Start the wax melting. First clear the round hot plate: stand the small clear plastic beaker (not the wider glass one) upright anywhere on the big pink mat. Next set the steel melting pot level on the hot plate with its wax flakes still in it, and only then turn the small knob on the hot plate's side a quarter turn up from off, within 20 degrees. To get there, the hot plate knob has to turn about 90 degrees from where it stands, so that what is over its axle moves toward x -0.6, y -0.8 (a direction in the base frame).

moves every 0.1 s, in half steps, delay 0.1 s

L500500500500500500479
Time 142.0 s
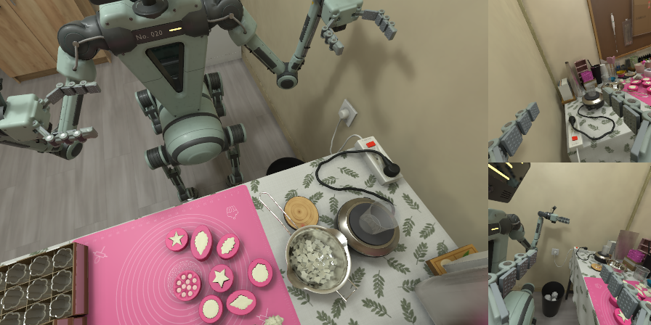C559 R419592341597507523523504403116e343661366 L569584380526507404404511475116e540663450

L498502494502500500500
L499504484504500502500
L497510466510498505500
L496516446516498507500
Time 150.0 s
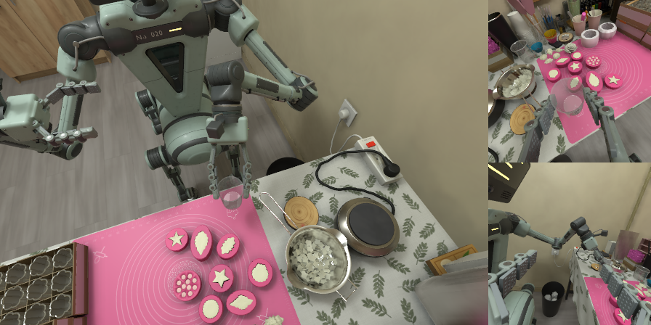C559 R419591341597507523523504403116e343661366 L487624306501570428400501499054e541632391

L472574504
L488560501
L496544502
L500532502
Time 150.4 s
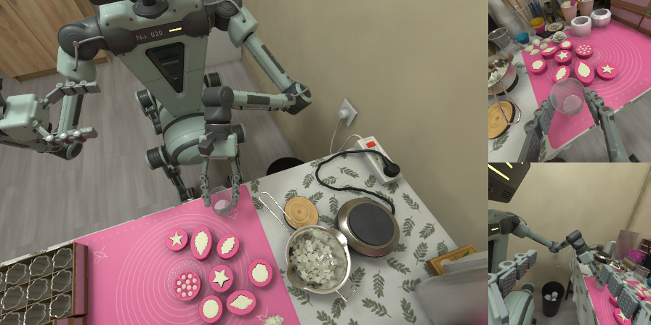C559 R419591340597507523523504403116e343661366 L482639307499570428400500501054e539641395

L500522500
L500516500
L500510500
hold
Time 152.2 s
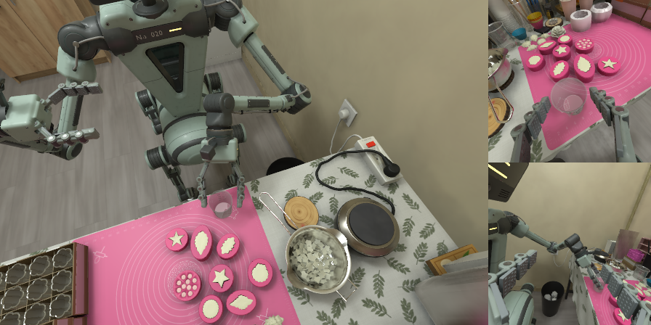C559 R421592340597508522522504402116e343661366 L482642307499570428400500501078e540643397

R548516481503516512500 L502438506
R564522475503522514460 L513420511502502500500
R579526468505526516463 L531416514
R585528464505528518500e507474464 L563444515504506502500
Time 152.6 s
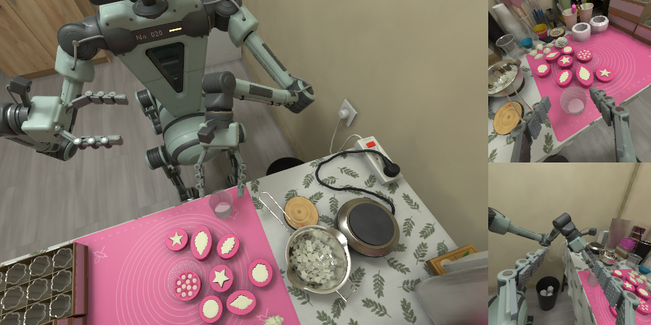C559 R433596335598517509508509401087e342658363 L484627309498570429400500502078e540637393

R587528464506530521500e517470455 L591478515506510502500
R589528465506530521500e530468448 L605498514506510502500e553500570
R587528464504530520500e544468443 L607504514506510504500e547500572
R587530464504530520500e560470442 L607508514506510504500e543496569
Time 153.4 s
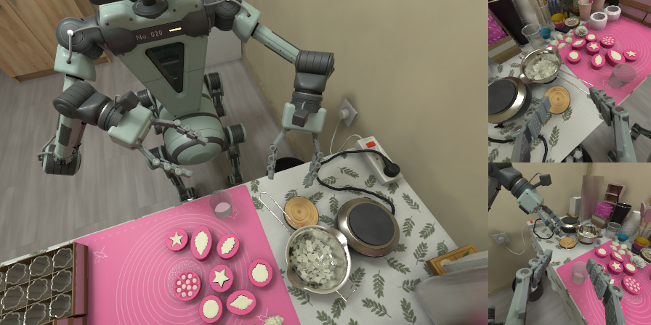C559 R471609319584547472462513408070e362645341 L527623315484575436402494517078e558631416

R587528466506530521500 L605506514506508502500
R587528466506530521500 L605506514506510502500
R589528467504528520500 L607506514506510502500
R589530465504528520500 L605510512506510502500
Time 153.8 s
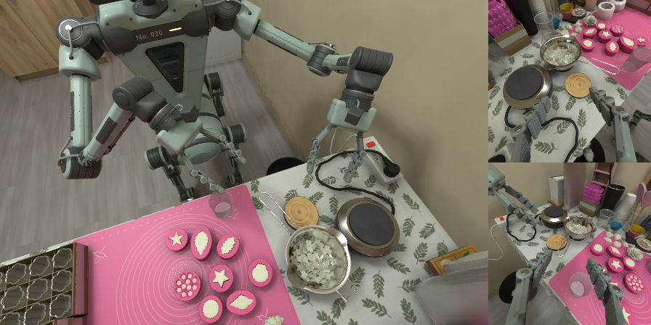C559 R493616310565562457439508421070e390635333 L554625319476578442404490525078e563626424

R587532464505528518500e597450495 L604516510506508502500
R583536464505526516500e583442496 L600530503508508503500
R575540463503522514500e567434495 L591542495508510501500
R559542464503516510500e548456502 L569552487506510500500
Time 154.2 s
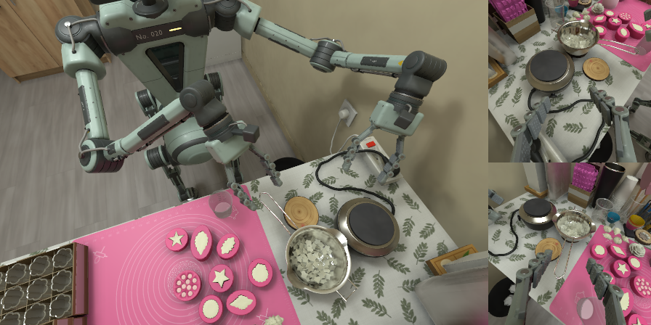C559 R509623303549571449426502433070e405626332 L573629320470580447406486531078e564622423

R542540469502510506500 L549550486504506500500
R526532480 L529538488502504498500
R513520487 L515524491502502498500
R506510494500500498500 L504512494
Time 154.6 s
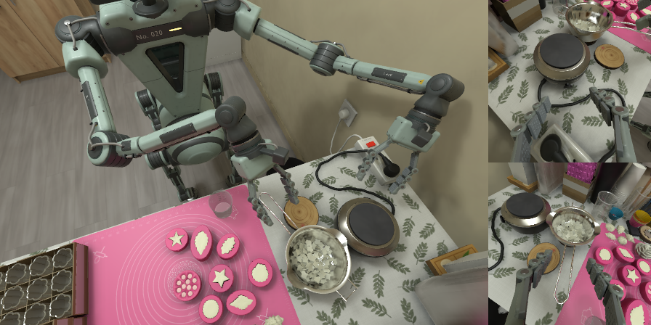C559 R517630297542573447422499438070e414620333 L583639318466580451408484536078e562620416

hold
R500500502
hold
R500502500500500500475
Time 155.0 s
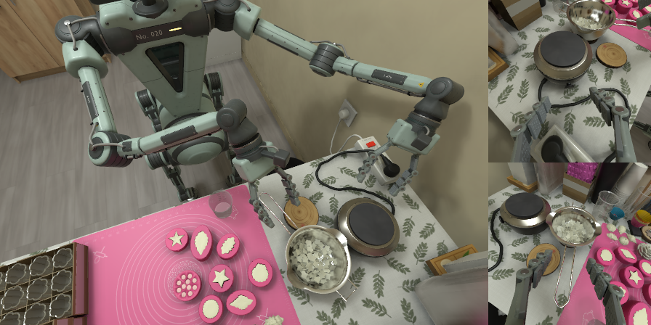C559 R518631297542573447422500438070e414621333 L583640317467581451408484536078e562620415

R504508494
R509514489
R517526481e506498502
R522536476e508488499
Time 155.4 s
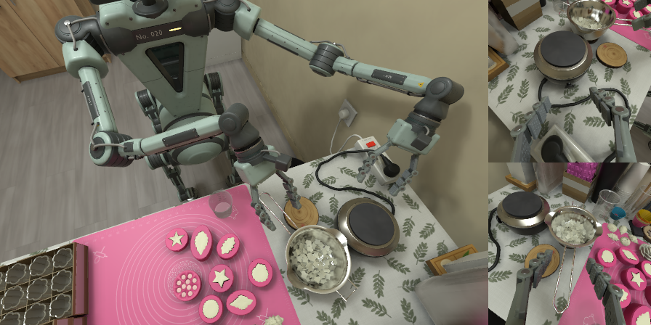C559 R520635295542573447422500438060e415621334 L583640317467581451408484536078e562620415

R520534473e506488498
R518528477
R513520485
R511518489
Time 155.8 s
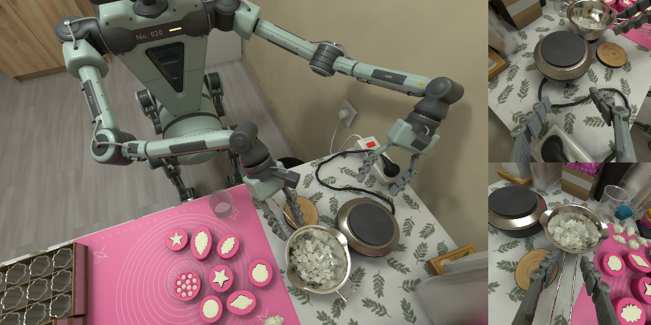C559 R524641290542573447422500438045e417619334 L583640317467581451408484536078e562620415

R507512490
R506508494
R502504496
hold
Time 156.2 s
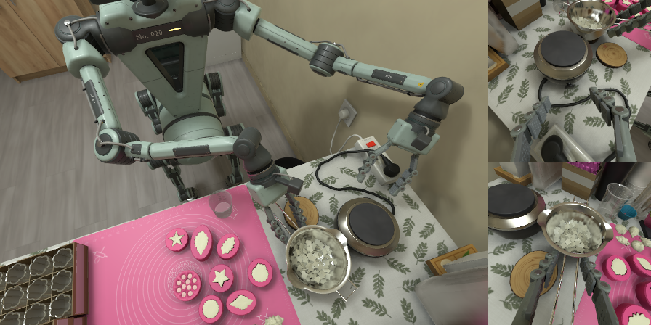C559 R525643288542573447422500438045e418620335 L584640317467581451408484536078e562620415

hold
R500500500
R500500500500500500460
R500500500500500500460
R500500500500500500460
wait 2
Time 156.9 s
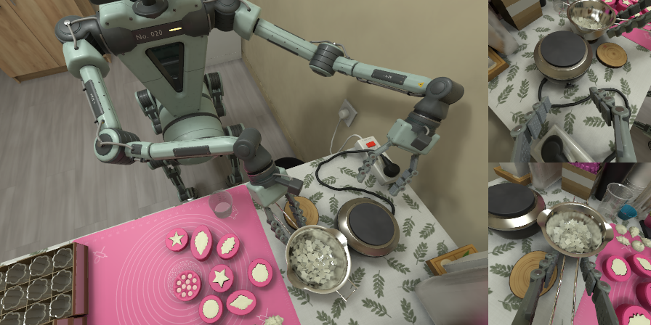C559 R525643288542573447422500438044e418620335 L583640317467581451408484536078e562620415

R500500500500500500460
R500500500500500500468
hold
hold
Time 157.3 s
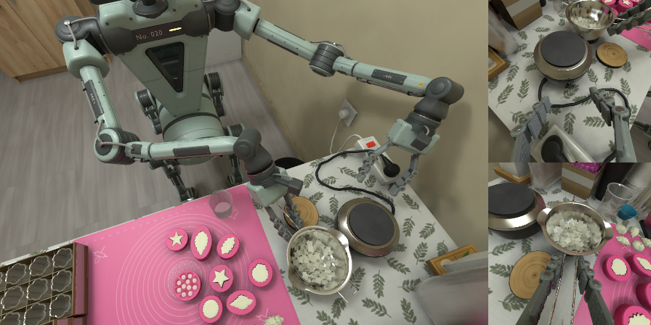C559 R525643288542573447422500438025e418620335 L583640317467581451408484536078e562620415

hold
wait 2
R500490500
R500478500
R500460500
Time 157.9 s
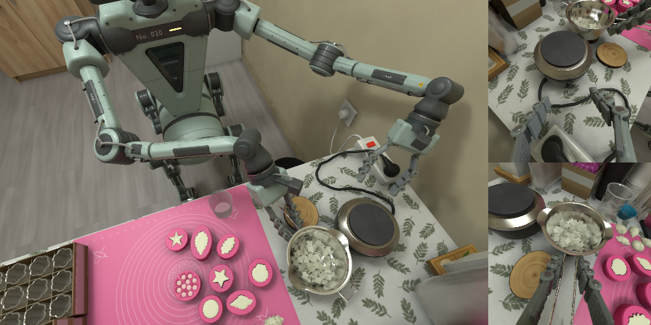C559 R525642288542573447422500438025e418619334 L584640317467581451408484536078e562620415

R500450502
R502456502
R502470500
R500486498
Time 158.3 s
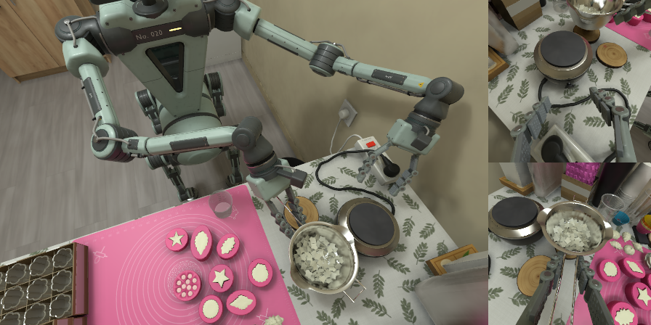C559 R525634288542574447422500438025e419615334 L583640317467581451408484536078e562620415

hold
hold
hold
R502492502498498498500 L500500500500500500462
R504484502498494498500
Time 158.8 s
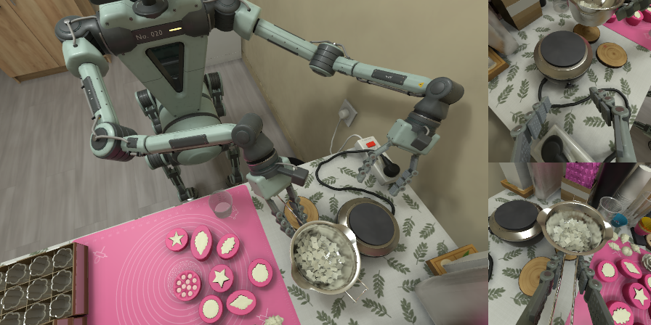C559 R525632288542573447422500438025e420614334 L584640317467581451408484536078e562620415

R508472503498490500500
R512464505500484500500
R523458510500478500500
R535458513498476498500
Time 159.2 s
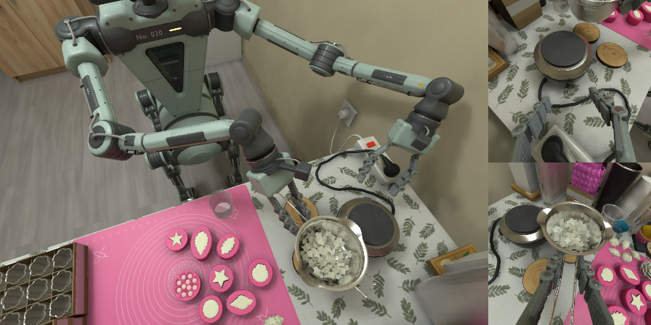C559 R528626289547573451429500430025e420609333 L584640317467581451408484536068e562620415

R551470520498472498500
R562484525498470498500
R568496527498472500500
R566502525498474500500
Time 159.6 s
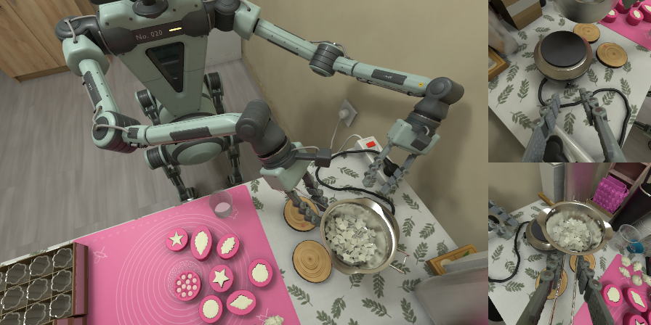C559 R538621293556573462443500418025e426605336 L583640317467581451408484536040e562620415

R555508522498478498500
R543516517498484498500
R527520510500488498500
R516522505
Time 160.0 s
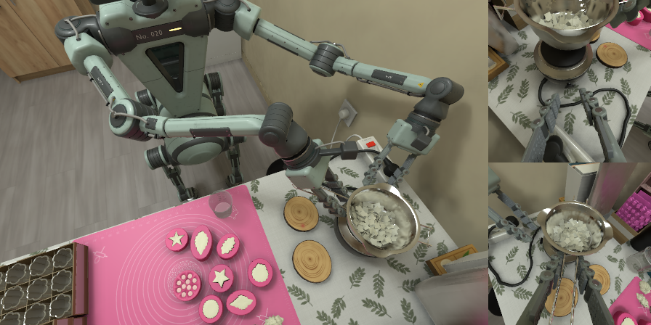C559 R550623298562573471458500409025e435602342 L583640317467581451408484536040e562620415

R506520502500498498500
R504516502
hold
hold
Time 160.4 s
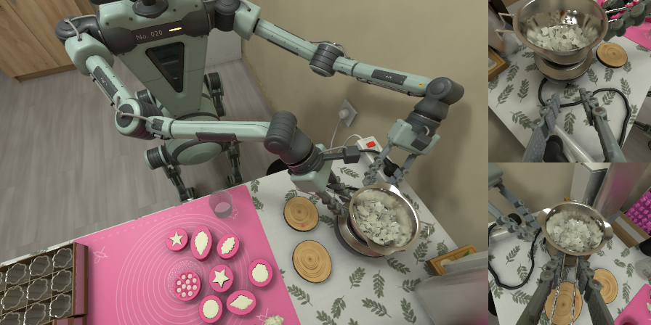C559 R552627298563573473461500408025e436604343 L584640317467581451408484536040e562620415

hold
R500500500500500500520
hold
hold
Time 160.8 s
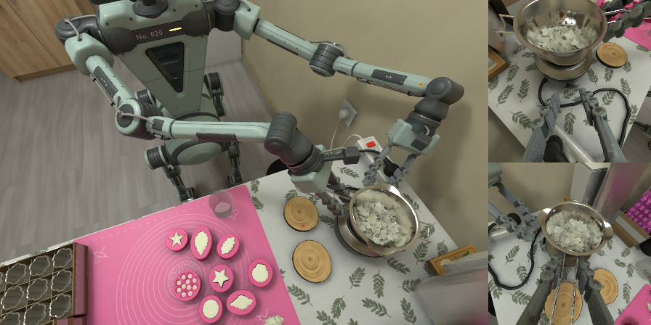C559 R552627298563573473461500408025e437604343 L584640317467581451408484536040e562620415

hold
hold
hold
hold
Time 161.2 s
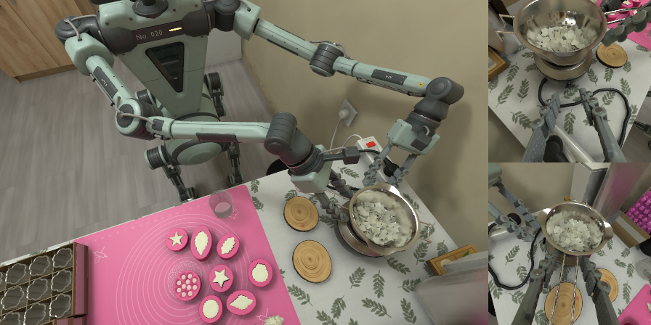C559 R552627298563573473461500408045e436604343 L583640317467581451408484536040e562620415

hold
R494494504 L498506496500500500496
R483484507 L495514492
R471468512 L491522485
R459454517e466504475 L489526483
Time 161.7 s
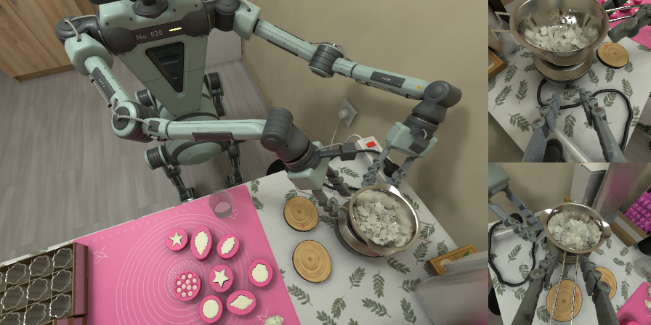C559 R550625300563573473461500408045e435605341 L583642316467581451408484536036e561620414

R446442528 L489522485
R437438535 L491518489
R441442536 L493514491
R452454530 L496510494
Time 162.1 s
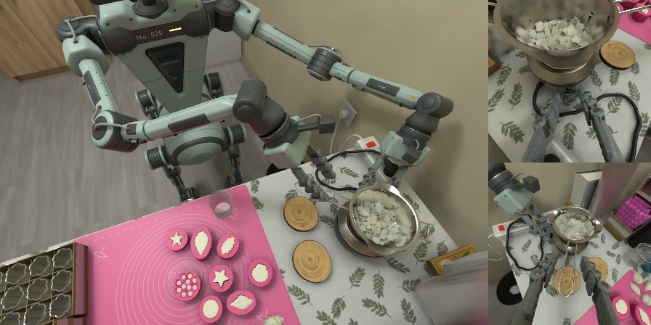C559 R538612306563573473461500408045e425605335 L581647313467581452408484536036e560622413

R468470522 L498506496
R481482515
R491492507
hold
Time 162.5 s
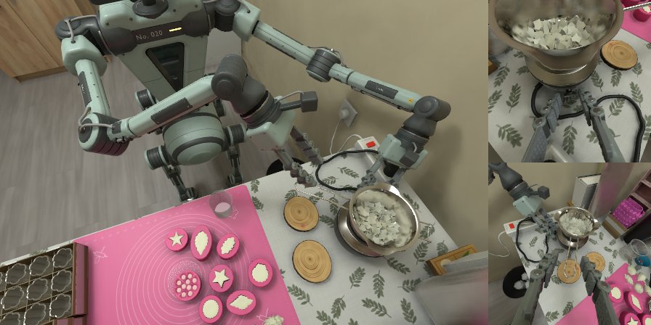C559 R531606310563573473461500408045e419604332 L580648312467581451408484536036e560623412

hold
L500500500500500500482
hold
hold
hold
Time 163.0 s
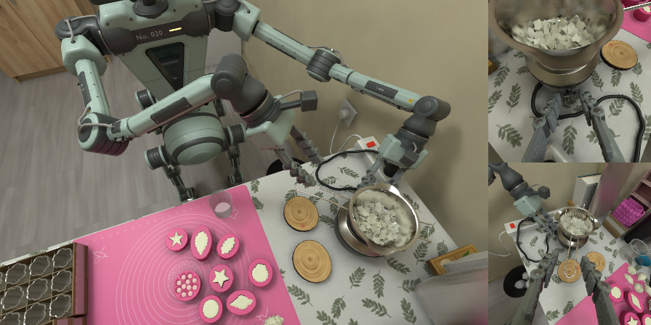C559 R531606310563573473461500408045e419604332 L580648312467581451408484536035e560623412

hold
hold
hold
hold
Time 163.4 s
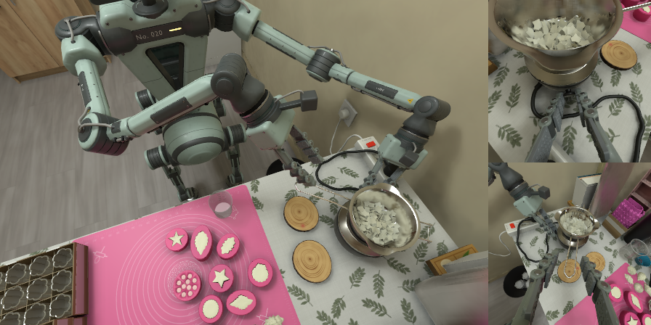C559 R531606310563573473461500408045e419604332 L580648312467581452408484536023e560623412

L502500500500500500494
hold
hold
hold
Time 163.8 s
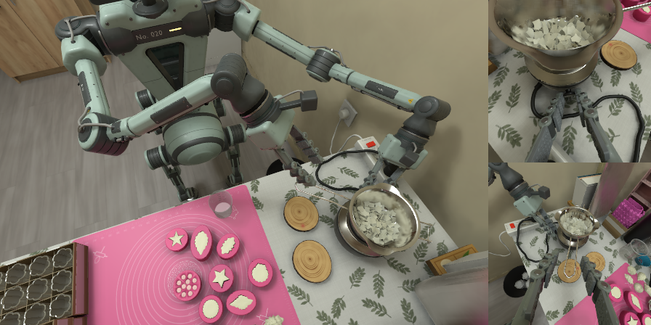C559 R531606310563573473461500408045e419604332 L580648312467581452408484536023e560623412

hold
hold
hold
L502500500496498494500
L500500500495498486500
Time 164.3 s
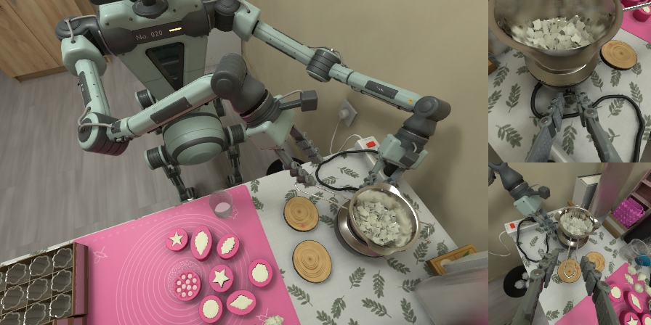C559 R531606310563573473461500408045e419604332 L580648312468581451408486536023e560624413

L500500500492500477500
L500500500488500471500e505522536
L500500500488500469500
L500500500488500469500
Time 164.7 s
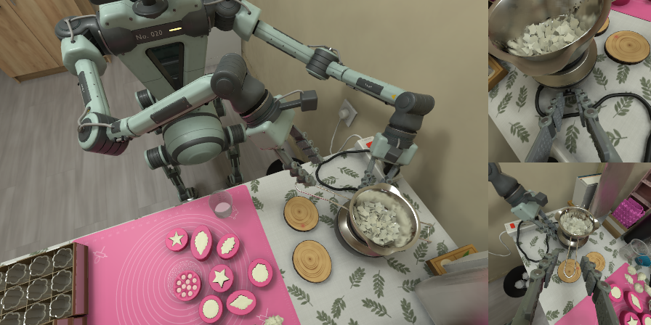C559 R531606310563573473461500408045e419604332 L580648312483582445407505536023e561627419

L500502500486500469500
L500502502486500469500
L500502502488500469500
L500502502488500469500
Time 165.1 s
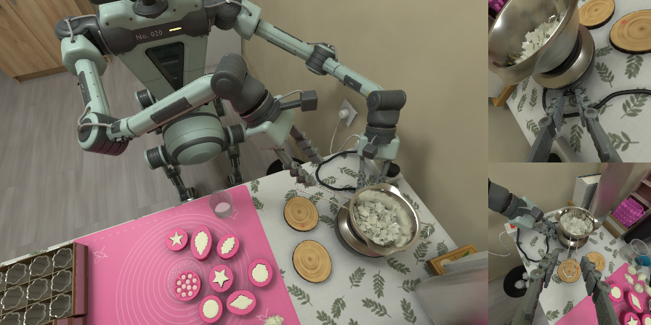C559 R531606310563573473461500408045e419604332 L579648312503578437411531534023e563630428

L500502502488500469500
R500500500 L500502502490500469500
L500502502494502475500
L500500500495502486500
